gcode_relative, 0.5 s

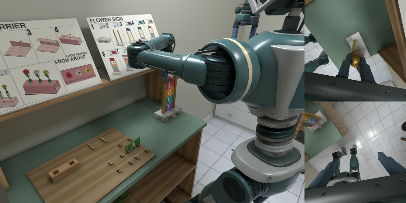R 354 -219 465, 0 0 -100, 0 -100 0, 110. L 531 112 256, 1 0 -100, 94 -35 0, 23. Base. Camera -320 621 639, 79 -40 -47, -45 -89 1

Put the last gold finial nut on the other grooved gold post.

T2 G91 G1 X0.0 Y-0.7 Z0.8 A-0.1 B0.2 C-61.6 S0.0
